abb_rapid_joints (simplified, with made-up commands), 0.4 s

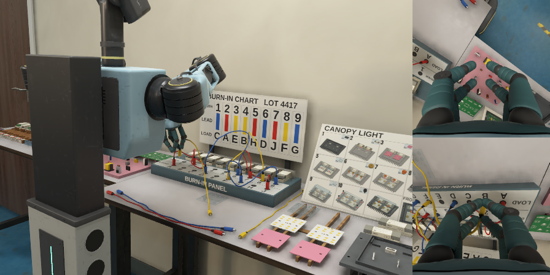R joints 106 -17 -115 67 105 -77 -7, 455 106 142, 17 -17 -97, 8 98 -16, 0, tips 19 -3 132, 19 7 133, -19 6 132, -19 -11 133. L joints 109 85 -99 116 108 -103 -22, 356 349 233, -18 -12 -98, -57 82 0, 16, tips 19 16 131, 19 -16 131, -19 -16 131, -19 16 131. Torso joints 700. Base. Camera -661 -820 504, 80 56 -22, 58 -81 3
T_ROB_R: MoveAbsJ [106.3,-16.8,-115.4,67.2,105.0,-77.4,-6.9], v10, fine, tool0;
T_ROB_R: g_MoveTo 0.0;
T_ROB_R: Set_thumb [18.6,-3.2,131.6];
T_ROB_R: Set_index [18.6,7.4,133.4];
T_ROB_R: Set_middle [-18.6,6.5,132.2];
T_ROB_R: Set_ring [-18.6,-10.6,132.7];
T_ROB_L: MoveAbsJ [109.4,84.7,-98.9,115.8,107.7,-103.2,-21.6], v10, fine, tool0;
T_ROB_L: g_MoveTo 15.9;
T_ROB_L: Set_thumb [18.6,16.0,131.1];
T_ROB_L: Set_index [18.6,-16.1,131.2];
T_ROB_L: Set_middle [-18.6,-15.8,130.8];
T_ROB_L: Set_ring [-18.6,16.1,130.8];
Set_torso [700.3];
Set_base [0.0,0.0,0.0];

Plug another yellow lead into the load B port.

T_ROB_R: MoveAbsJ [95.9,-19.9,-113.8,56.3,96.6,-81.2,-11.4], v150, fine, tool0;
T_ROB_R: Set_thumb [18.6,8.8,125.5];
T_ROB_R: Set_index [18.6,-14.7,121.4];
T_ROB_R: Set_middle [-18.6,-12.5,122.2];
T_ROB_R: Set_ring [-18.6,10.5,122.7];
T_ROB_L: MoveAbsJ [109.4,84.7,-98.9,115.9,107.7,-103.2,-21.5], v10, fine, tool0;
T_ROB_L: g_MoveTo 15.5;
T_ROB_L: Set_thumb [18.5,16.1,131.3];
T_ROB_L: Set_index [18.6,-15.6,131.4];
T_ROB_L: Set_middle [-18.6,-15.8,130.9];
T_ROB_L: Set_ring [-18.6,16.2,130.8];
Set_base [-0.1,-0.1,0.0];
